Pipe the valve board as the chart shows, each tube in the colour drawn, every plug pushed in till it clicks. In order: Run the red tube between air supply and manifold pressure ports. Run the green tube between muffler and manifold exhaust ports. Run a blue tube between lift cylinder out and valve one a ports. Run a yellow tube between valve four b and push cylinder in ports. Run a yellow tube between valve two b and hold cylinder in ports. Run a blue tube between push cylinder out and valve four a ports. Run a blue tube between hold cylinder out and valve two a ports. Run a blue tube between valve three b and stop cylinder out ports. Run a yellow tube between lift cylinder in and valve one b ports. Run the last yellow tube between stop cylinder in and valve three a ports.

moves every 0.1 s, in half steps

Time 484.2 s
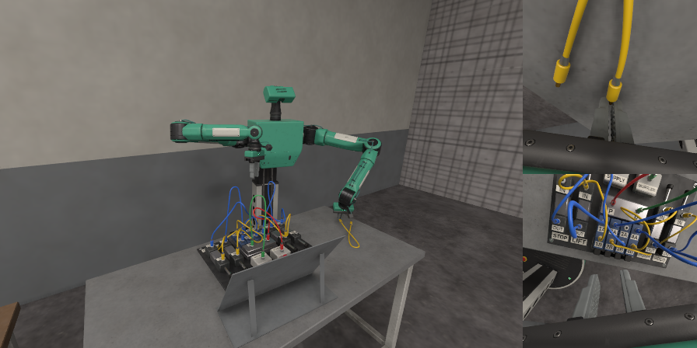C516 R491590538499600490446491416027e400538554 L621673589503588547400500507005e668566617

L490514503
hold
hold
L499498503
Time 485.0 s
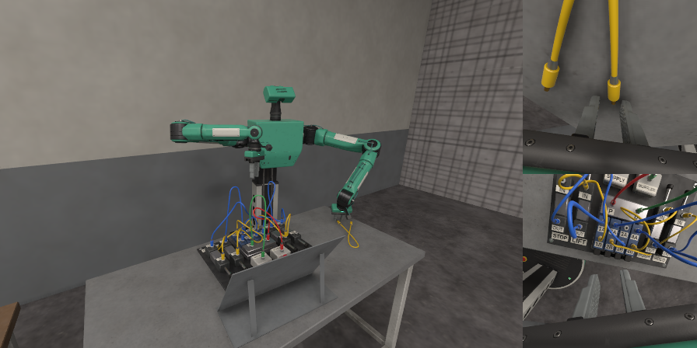C516 R491590538499600490446491416027e400538554 L620675590503588547400500506028e667567617

L501496502
L501480502
L500460500502500499500
L500450492512500498500
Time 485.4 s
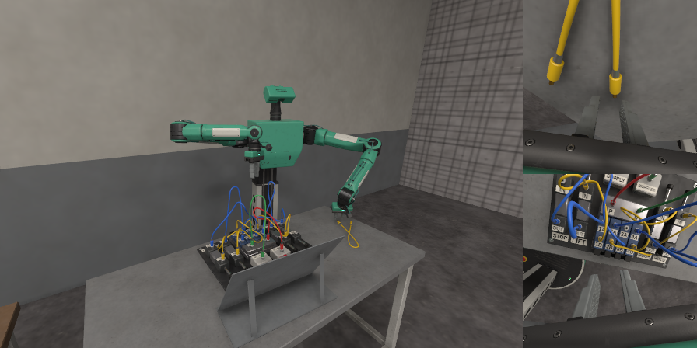C516 R491590538499600490446491416027e400538554 L620671589503588547400500506028e668565618

L501452483523500499500
L500462475531500499500e464496446
L500472473535500497500
L500478473533502498500
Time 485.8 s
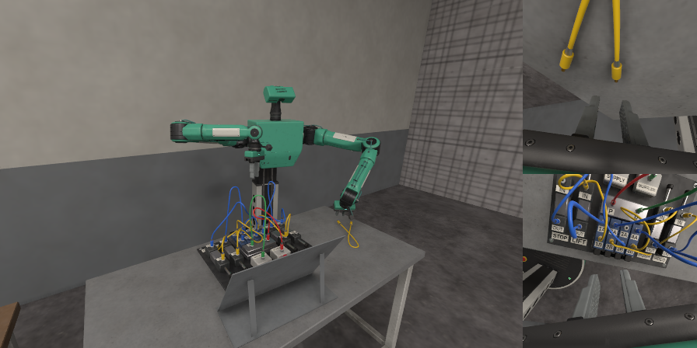C516 R491590538499600490446491416027e400538554 L620662584504576564400500506028e662564609

L499480475529502497500
L499484484522500497500
L501488489516500499500
L501494496508500500500
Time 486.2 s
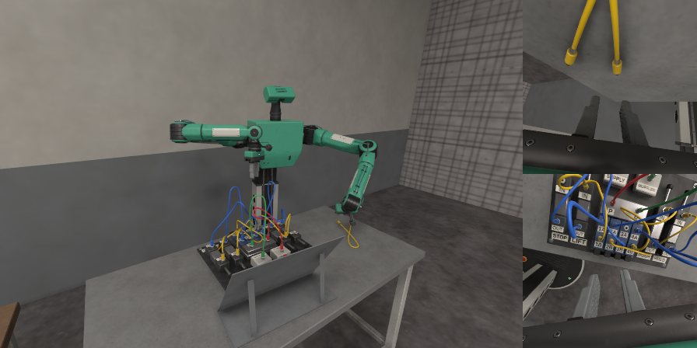C516 R491590538499600490446491416027e400538554 L620659580505564577400499507028e655567601

hold
hold
hold
hold
L500510506500494500500
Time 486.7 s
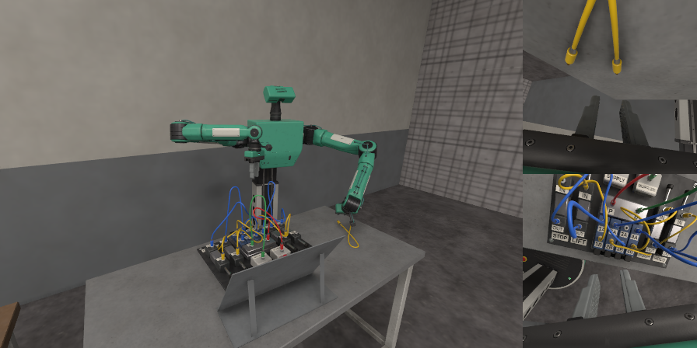C516 R491590538499600490446491416027e400538554 L620659579505563577400500507028e654567601

L499524509500488500500
L498536513500482500500
L498540513500480500500
L498542513500484500500e497526505
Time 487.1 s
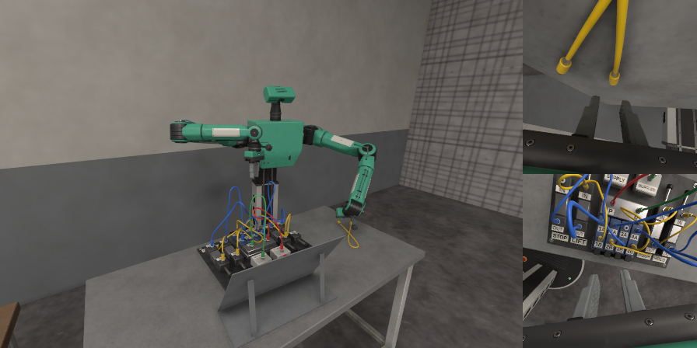C516 R491590538499600490446491416027e400538554 L619666581496563578400500495028e655573603

L499538509500488500500e491522497
L497532505e488522495
L499526503
L499516503
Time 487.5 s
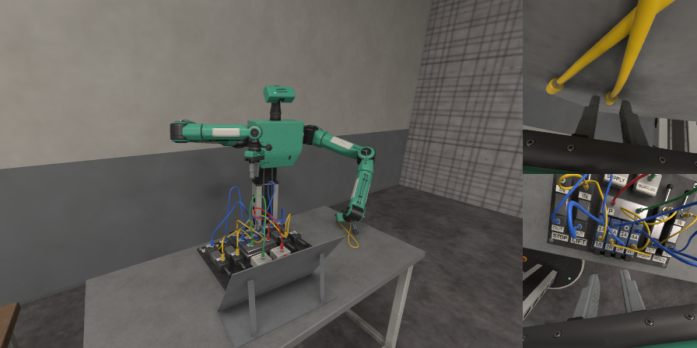C516 R491590538499600490446491416027e400537554 L619674582492562578401500490028e654577602

L501504502
hold
hold
L501498502500500500472
hold
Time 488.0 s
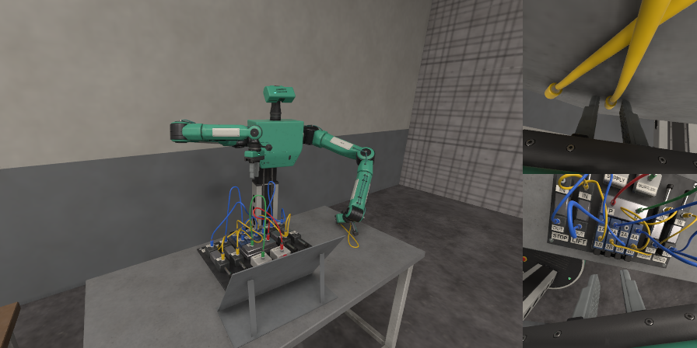C516 R491590538499600490446491416027e400538554 L619674582492562578401500490027e653578602

hold
hold
L499494503
L499484504
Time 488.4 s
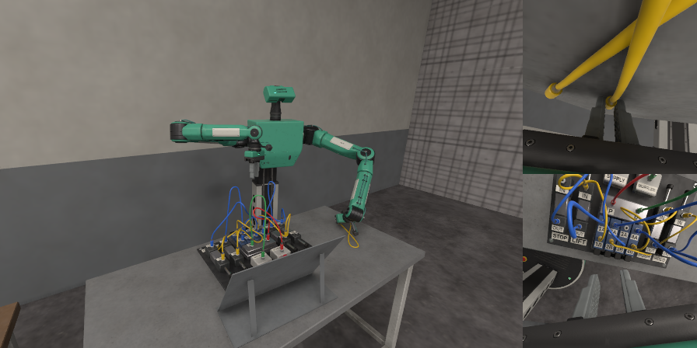C516 R491590538499600490446491416027e400538554 L619674582492562578401500490013e654577602

L502470506
L502458506
L502452508
L503448510
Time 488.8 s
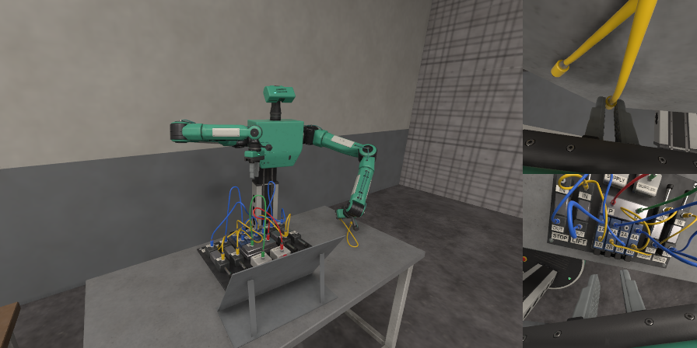C516 R491590538499600490446491416027e400538554 L619666583492563577401500490013e657573605

L504440513499498498500e522460516
L503430518499496498500e526452521
L505420522500496500500e527450527
L506410525500494500500e533446538
